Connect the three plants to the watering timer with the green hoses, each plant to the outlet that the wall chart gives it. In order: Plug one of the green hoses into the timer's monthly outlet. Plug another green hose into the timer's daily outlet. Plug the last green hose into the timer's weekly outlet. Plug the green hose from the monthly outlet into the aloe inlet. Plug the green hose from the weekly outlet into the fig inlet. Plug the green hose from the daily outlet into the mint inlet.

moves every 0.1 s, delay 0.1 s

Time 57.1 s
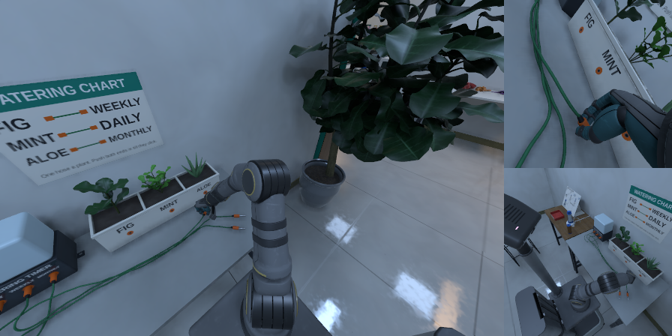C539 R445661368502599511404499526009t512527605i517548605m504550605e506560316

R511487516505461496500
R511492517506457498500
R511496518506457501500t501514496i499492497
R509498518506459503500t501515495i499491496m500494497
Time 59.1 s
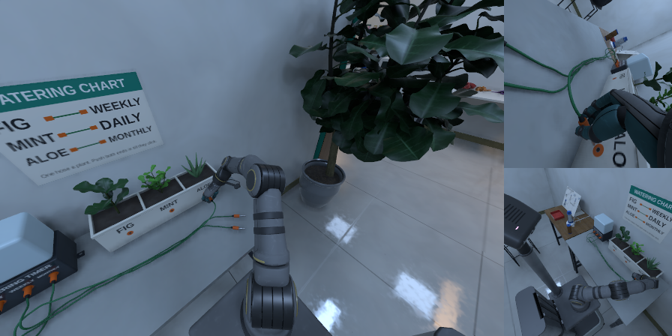C539 R449656383482596522424500435009t512528605i518548606m503550606e508575331

R501501505507498506500
R499501506506498505500
R497500505
R497500505
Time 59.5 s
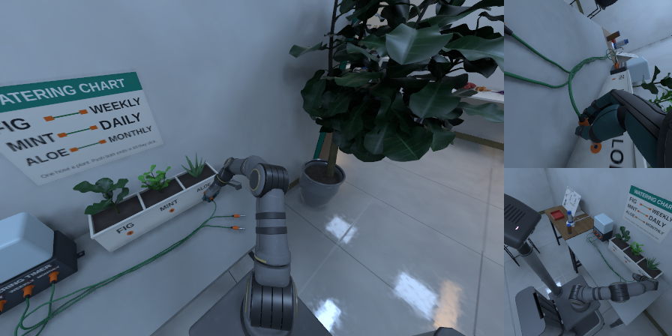C539 R449657385476594526425500434009t512528605i518548606m503550606e510575331

R496500505
R496500505
R496500505
R496500505
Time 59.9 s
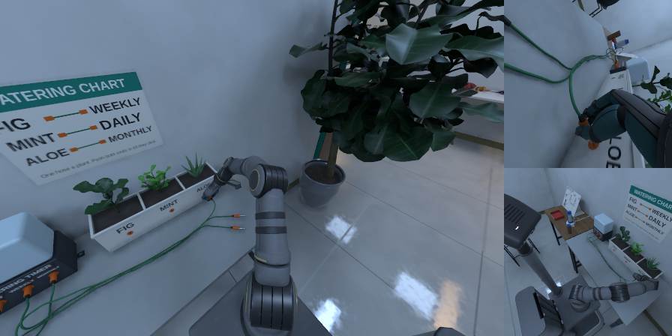C539 R448657387475593528426500433009t512528605i518548606m503550606e510577332

R500500500t498512496i499492496m501494497
Rt498511496
Rt499506498i499495498m500498499
Rt503507498i500497499
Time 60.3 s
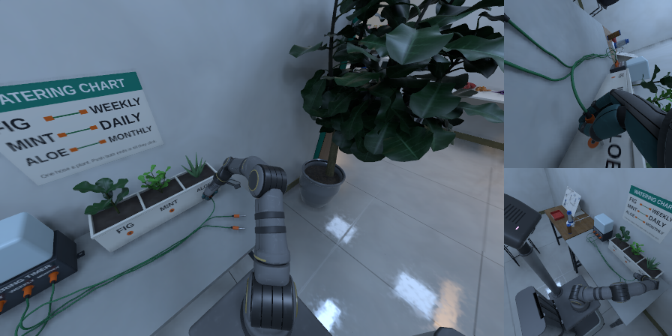C539 R448657387475592528426500433000t511535602i517543603m504545603e510577332

hold
Ri500496499
Rt502504499i500497499
R503500497498502499500t501500500i500499500m500501501
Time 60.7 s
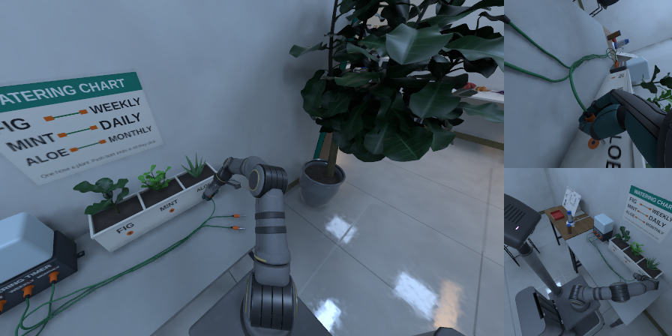C539 R448657387475592528426500433000t512537602i518544604m503545603e510577332

R506502492497506498500
R507506489494512497500
R506510488491517495500i499498499
R503515490489520495500t501503499i499497499m500499500
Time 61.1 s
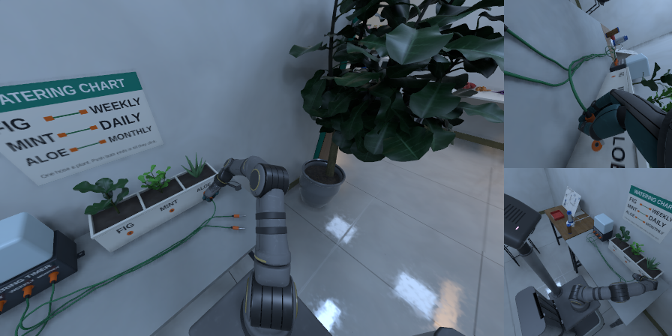C539 R449658385478594527422500438000t512535603i518544604m503546604e510575330

R501518492489520495500t501505499
R500518494491516496500t501502500i500499500
R500516496494511497500i500498500
R500511498
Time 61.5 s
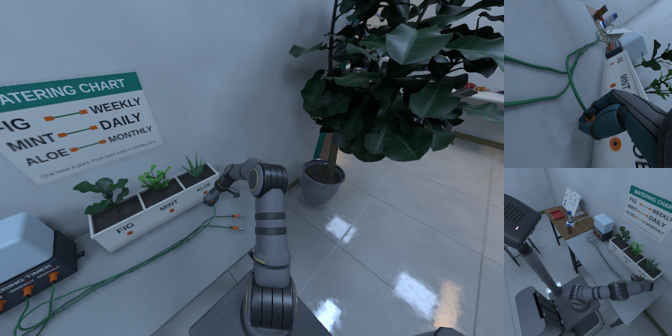C539 R450664381489598519410498457000t512536603i517544605m503545604e509574330

Rt501502499i500497499
R500502500t501503499
hold
hold
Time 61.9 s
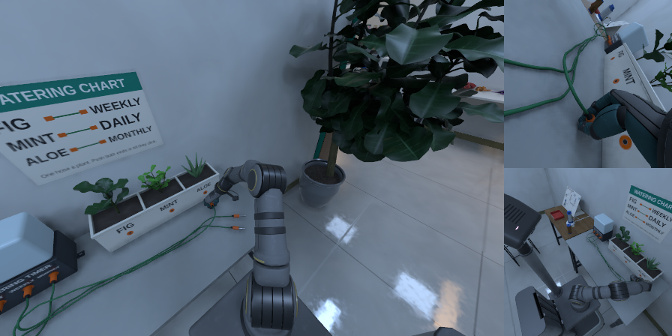C539 R450667381491598517408498462000t512535603i518544605m503545604e509575330

hold
Rt500501500i500499500
Rt500499500i500501500
Rt500499500i500501500m500501500
Rt500498500i500502500m500503500
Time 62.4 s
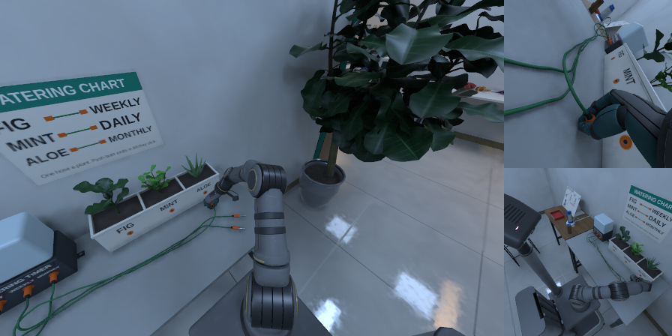C539 R450667381491598517408498461000t512535604i518545605m503545604e509575330

Rt500497500i500503500m500504500
Rt500495500i500505500m500505500
Rt501488501i500511501m500510501
Rt501488501i500512501m500511501
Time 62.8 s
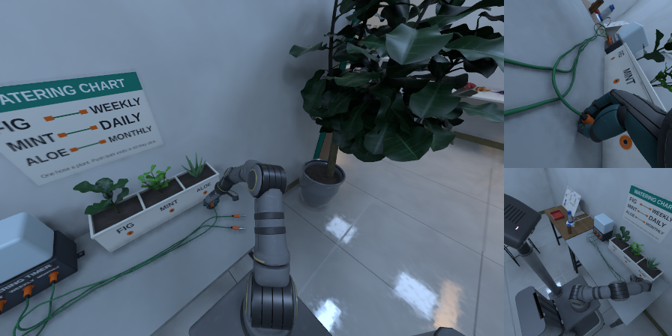C539 R450667381491598517408498461005t512531603i518548605m503549604e509575330

Rt501490501
Ri500505500
hold
hold
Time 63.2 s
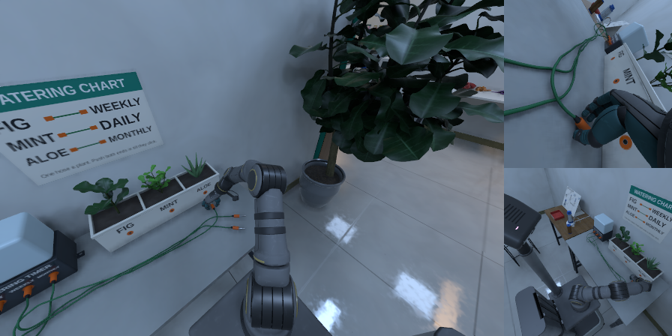C539 R450667381491598517408498461027t513520605i518559606m503559605e509575330

Rt500499500
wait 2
R501500498t500506500i500494500m500495500
R501500496
R501499497i500494500m500495500
Rt500505500i500493500m500495500
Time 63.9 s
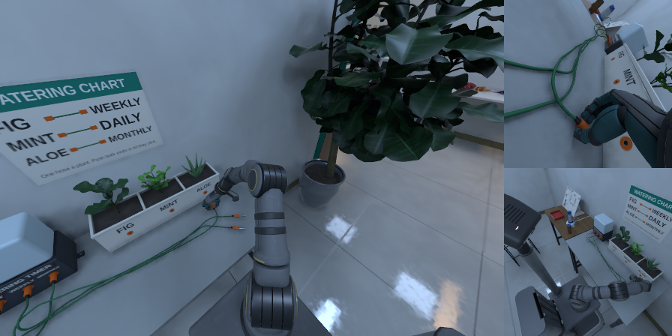C539 R451667380491598517408498461019t513524605i518555606m503555605e509575330

Rt500505500i500494500m500495500
R500500501t500505500i500493500m500495500
Rt500501499i500497499m500499499
Rt500507498i500495498m500498499
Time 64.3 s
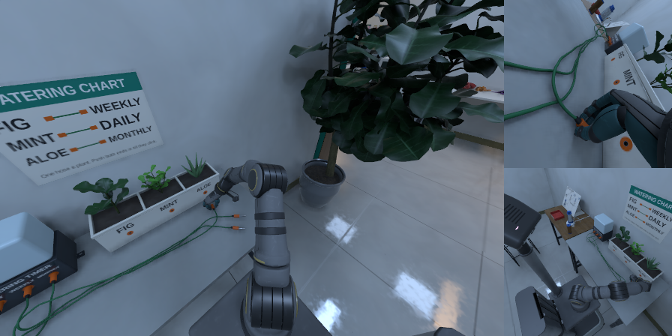C539 R451666380491598517408498461013t513526605i518550606m503552606e509574330

Rt501513496i499493497m500497498
R500499501t501516495i499491497
R500495502m501496498
R499489503i500490496m501495498
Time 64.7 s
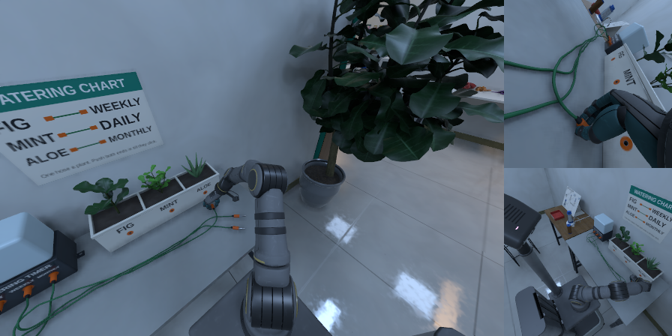C539 R451666380491598517408498461011t513527605i517549606m503551605e509574330

R499482503500499500500
R499477502501497500500
R500476501503490501500
R501478502505484501500
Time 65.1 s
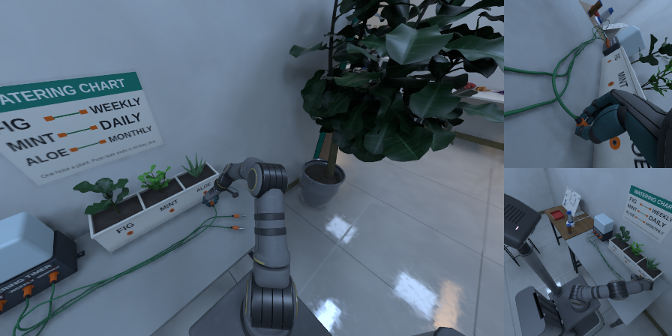C539 R450660381491598517409498460010t513527605i518549605m504551605e509573329

R501485503506480502500
R500493504505481502500
R498499504504485502500
R497502505503489502500
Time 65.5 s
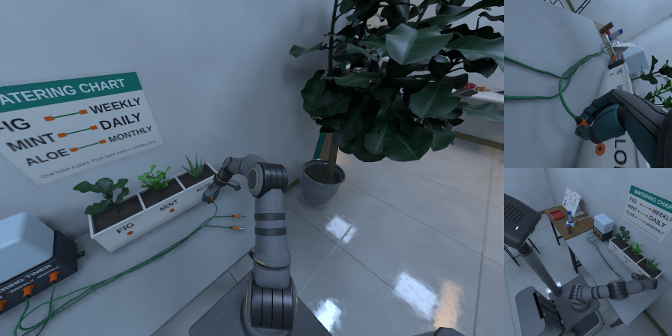C539 R450656382484597521419500441010t513527605i518549605m504551605e509573329

R497502504
hold
hold
Rt502514495
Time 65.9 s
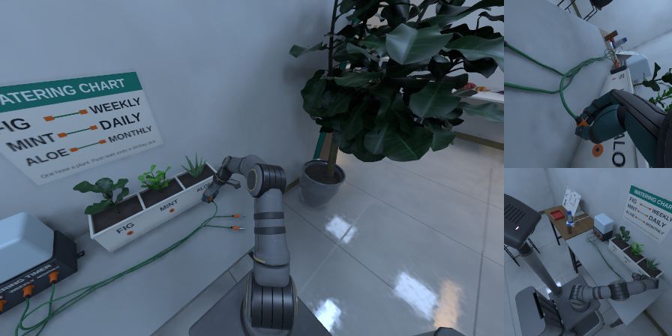C539 R449656383481596521424500435010t513527605i518549605m504551605e509575331

hold
hold
hold
hold
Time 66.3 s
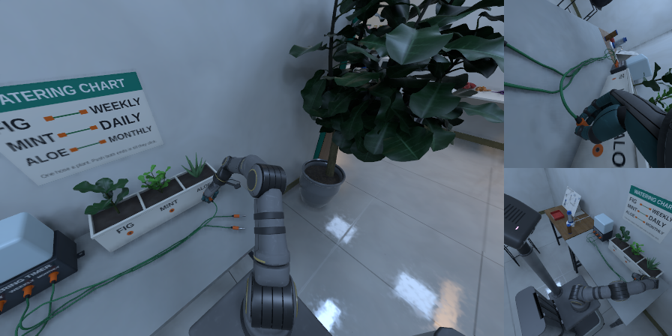C539 R449656383481596521424500435010t513527604i518549605m504551605e509575331

hold
R500500501500501500500
R499500503500504500500
R498500504500506500500
R498500505500507500500
R498500505500506500500
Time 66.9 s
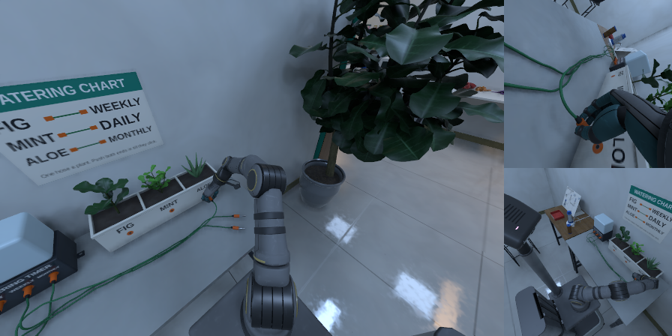C539 R449656384482596522421500439010t513527604i518549605m504551605e509575331

R497500505
R496500505
R496500504
R496499504
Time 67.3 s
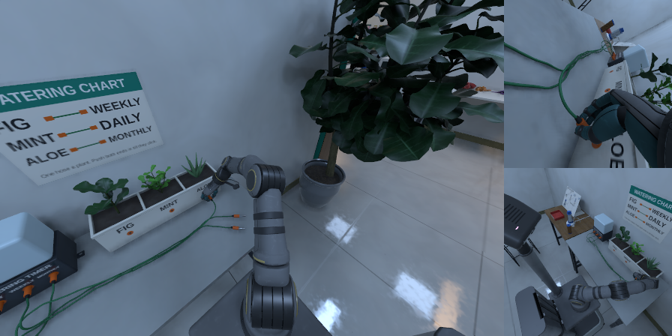C539 R448657386483596523419500442010t513527604i518549605m504551605e508575331

R496499504
R496499505
R496499506
R497499504
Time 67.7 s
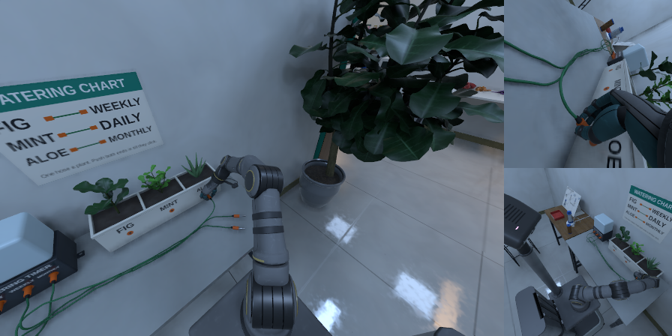C539 R447656387483596523419500442010t513527604i518549605m504551605e507577332

R498499503
R499499501
hold
hold
R499499501t503523491i498485494m500493498
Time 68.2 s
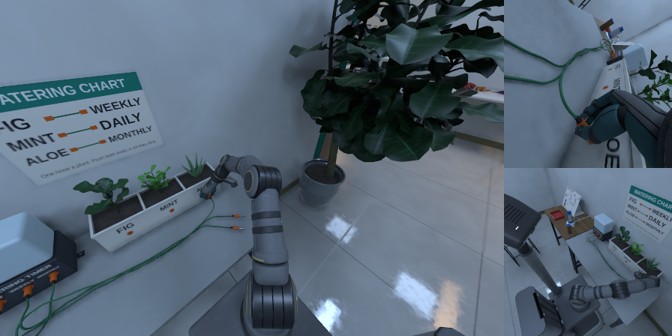C539 R446656388483596523419500442010t513527604i518549605m504551605e506578332

R498499501t504532484i498479490m500490496
R497500503i498478489
R497500505m500489495
R495499507t504531484
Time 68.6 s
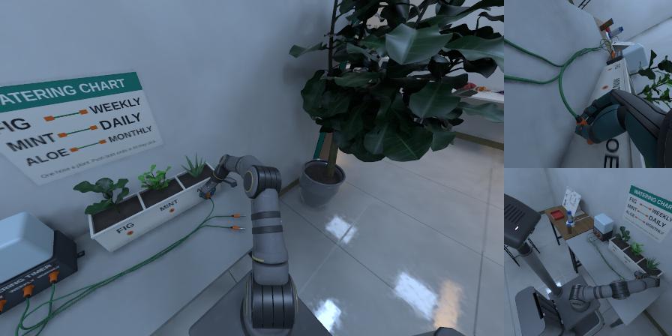C539 R445656388483596523419500442009t514529604i518549605m503551605e506578332

R494499509
R493499510
R492499511
R490500512
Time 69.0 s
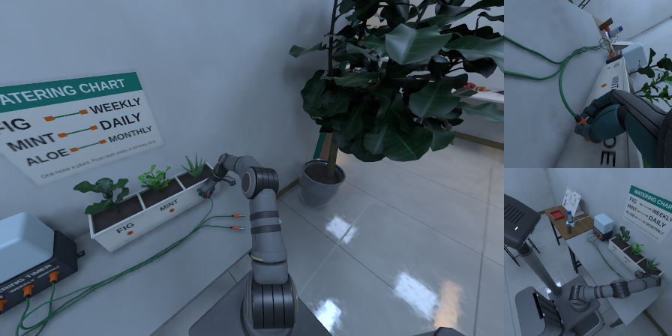C539 R444656390483596522419500442009t515529604i519549605m503550605e504580334

R490500513
R492500510
hold
hold
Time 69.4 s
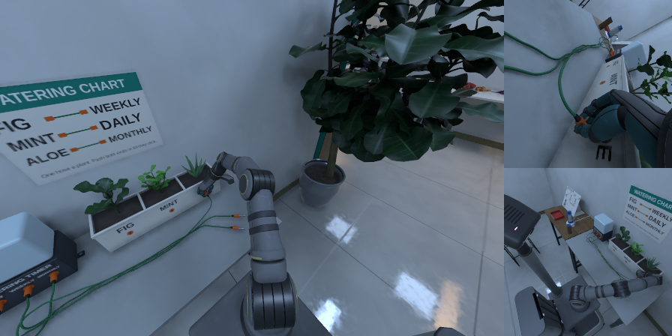C539 R442656393484596522419500441009t516528604i519549605m503550605e502583335

hold
R499499502
R502499498
R503500498
hold
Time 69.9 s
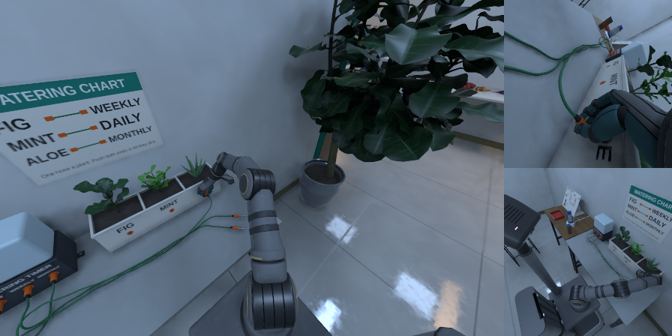C539 R442656392483596523419500442009t515528604i519549605m503550605e503582335

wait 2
R500499500t502524489i498483492m501492496
R500499501t501509497i499494498m500497499
Rt500499500i500501500m500501500
R501497500t500499500i500501500m500501500
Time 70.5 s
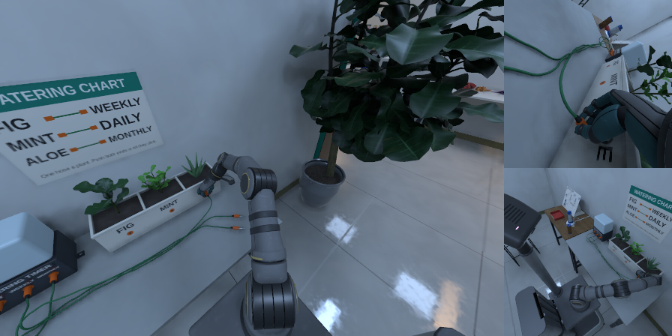C539 R443656392483596523419500442009t514528604i519549606m503550605e504581334

R502491497t500498500i500502500m500502500
R505484493t500498500i500502500m500502500
R510477487499502499500t500495500i500506500m500505500
R515474482498505497500t499493500i499508500m500507500
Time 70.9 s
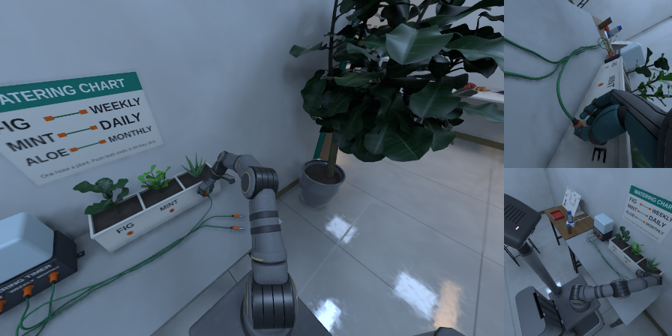C539 R444653391483596523418500442015t514525604i519553606m502553605e504579333

R519476477495515490500m501506500
R521480475492527484500
R521486474490539479500
R521491475490547478500
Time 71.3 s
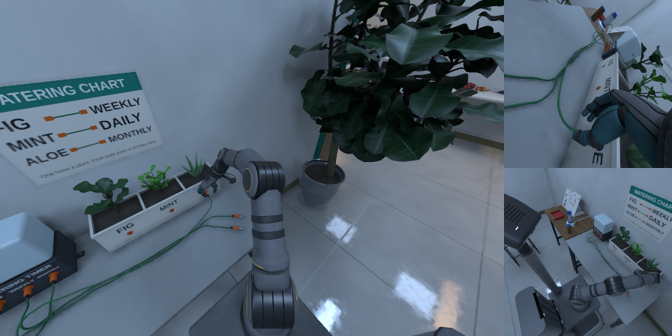C539 R451645383500598519409508460028t513519604i518560606m503560605e506568324

R521496476493552480500
R521498478496554482500
R522500478499556485500
R523501478502557487500
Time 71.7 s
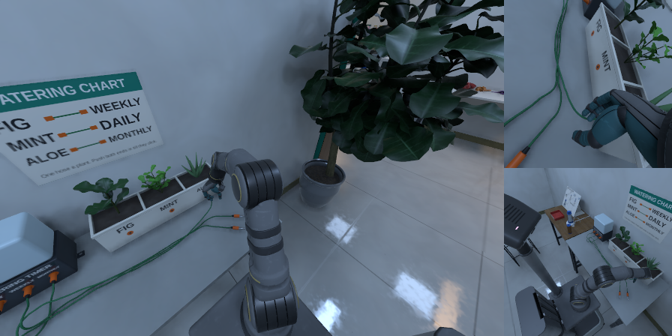C539 R459644374530596502406529517029t513519604i518560606m503560605e501557311

R524503478506557491500
R524505477510556494500
R525506477514555497500
R525508477516553499500
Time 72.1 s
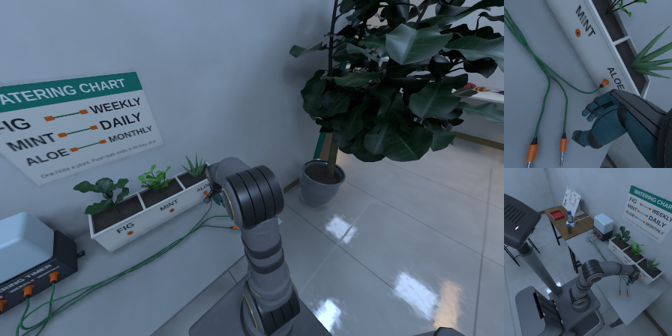C539 R467644367535593487435535567029t513519604i518560606m503560605e499552297

R524510477518549501500
R523512478520545503500
R520514481520538504500
R517516484518531505500
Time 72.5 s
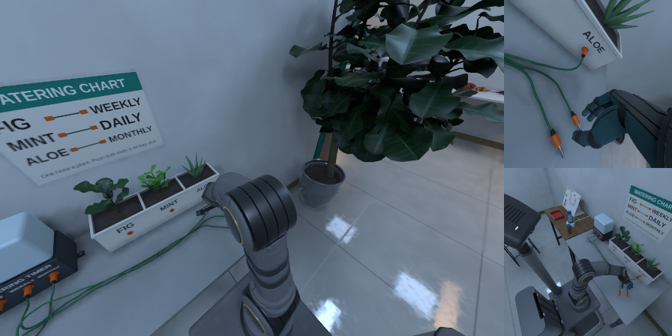C539 R475648359527595487485518597029t513519604i518560606m503560605e502549288

R513518489514522504500
R509518492509515503500
R505513496505508501500
hold
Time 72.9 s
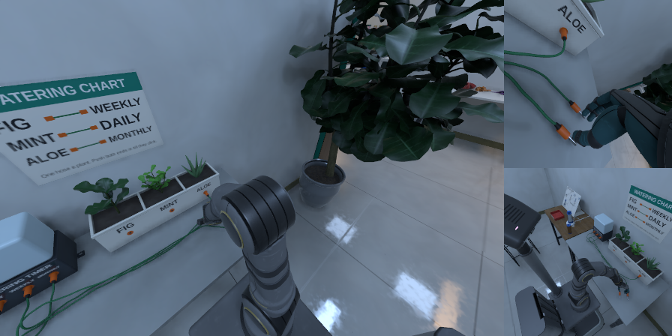C539 R480654354519598498516499599029t513519604i518560606m503560605e501549287

hold
hold
R500500501
R500502501
R499512500500499500500
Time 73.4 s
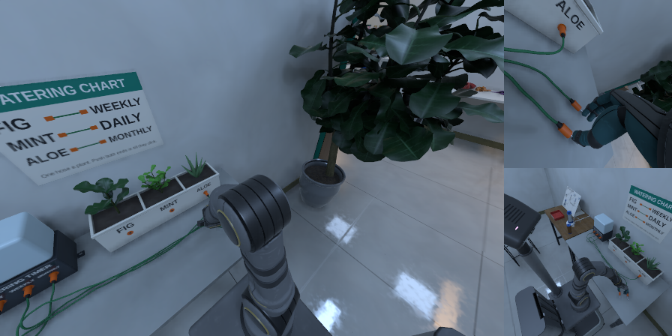C539 R480655354519598499518498598029t513519604i518560606m503560605e500549288

R499523500
R499529499500498500500
R499527499500498500500
R499520499
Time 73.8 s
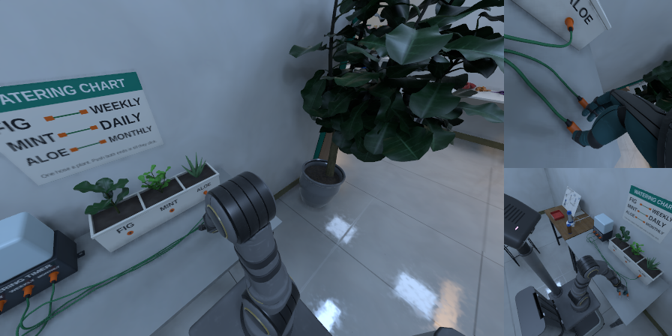C539 R480663353519598499517498599029t513519604i518560606m503560605e495551292

R500513500
hold
hold
hold
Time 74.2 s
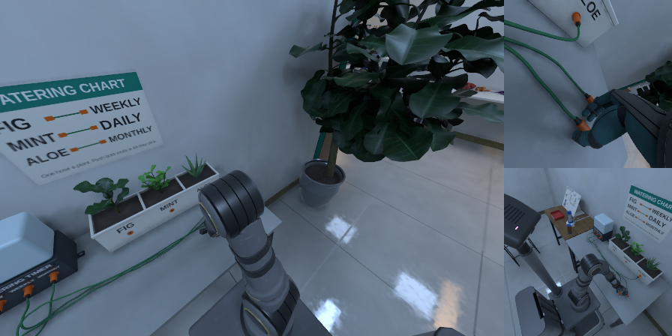C539 R480667353519598500516497599028t513519604i518560606m503560605e491553295

R499502501t499502500i500497500m500498500
R499501501t500505500i500494500m500495500
hold
R500501500t500505500i500493500m500495500
Rt500504500i500492499m500495500
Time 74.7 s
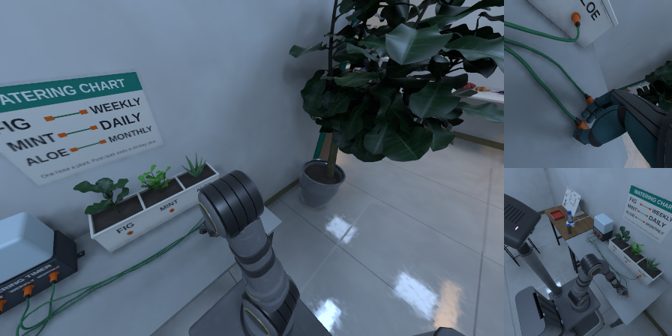C539 R479667354519598500516497599022t513522604i518558606m503556605e491553295

Rt500504500i500492499m500495500
Rt500504500i500491499m500495500
Rt500504500m500495500
Rt500502499i500497499m500499499
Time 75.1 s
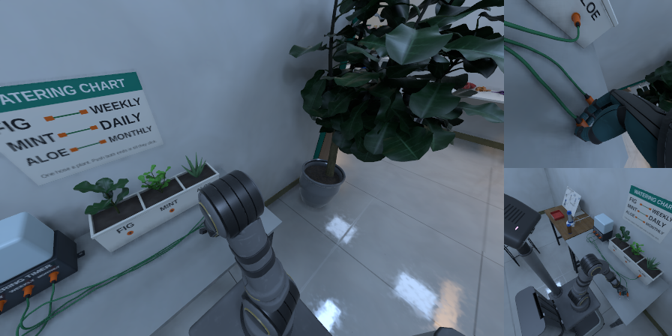C539 R479667354519598500516497599013t513526605i518551606m503551606e491553295

R500501499t500507498i500495498m500498499
R499496499t501513496i500492497m500497498
R496489498t501514496i500491497m500496498
R489481496499499500500t501514496i499490497m500494498
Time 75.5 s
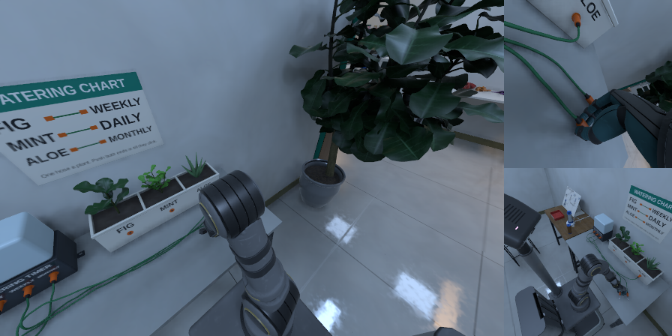C539 R479666353519598499516497599011t513527604i518550606m503551605e491553294

R480475493497496499500t501509497i499493497m500496498
R468475489492489498500
R459476486487481496500
R451480483483471495500t501510497i500494498m501497499
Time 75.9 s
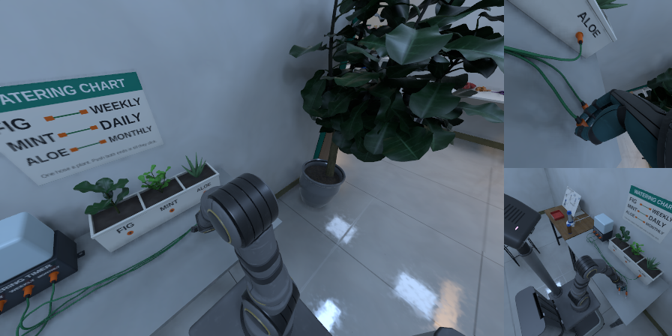C539 R472658350521598496509502600010t513527604i518549605m503550605e495550290

R446484482480464494500t501512497i500493498
R444488482480458495500t501513496i500492498m500496499
R444490482480455497500t501514496i499490497
R445493482483453499500m500495498
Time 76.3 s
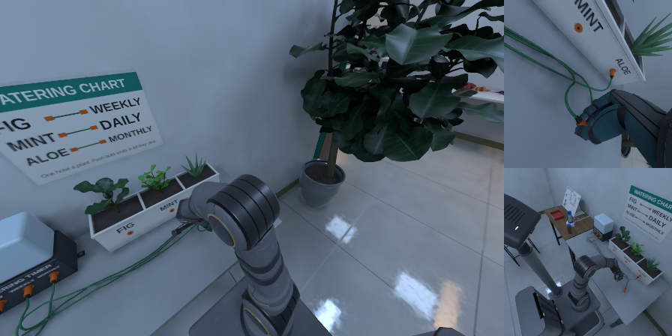C539 R456653345530594486475522594010t513527604i518550606m504550605e496550289

R446494482485452501500
R447496482488451503500
R448497482489451506500
R449498483492451509500
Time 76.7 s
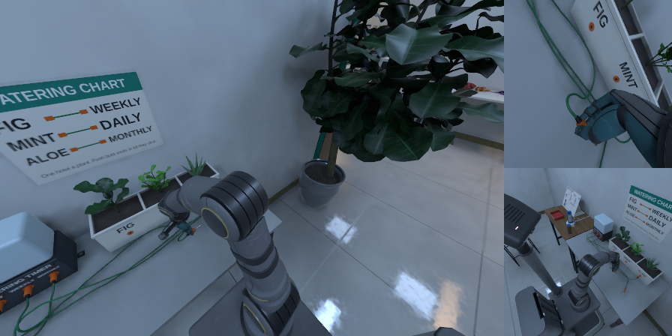C539 R436650337539592490425537555010t513527604i517550606m503550605e492552293

R450499483494451511500
R450500484498451513500
R450501484500452516500
R449503485502453518500
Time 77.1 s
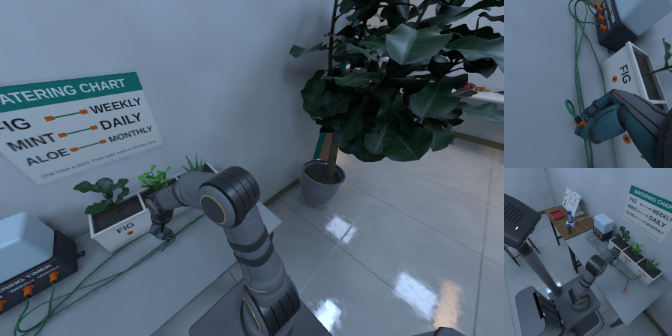C539 R418650332529596505404529502010t513527604i517550606m503550605e489555301

R449504487504455520500
R451506489506460520500
R454507492506465520500
R459509495506473517500
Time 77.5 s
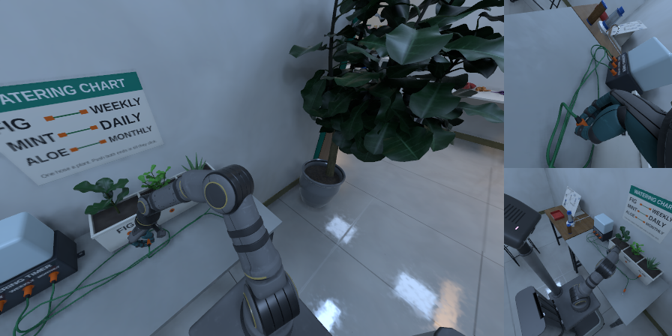C539 R400652327502598518412510454010t513527604i517550606m503550605e487563313

R463510499505480514500
R471511503503488509500
R479510505
R489507505
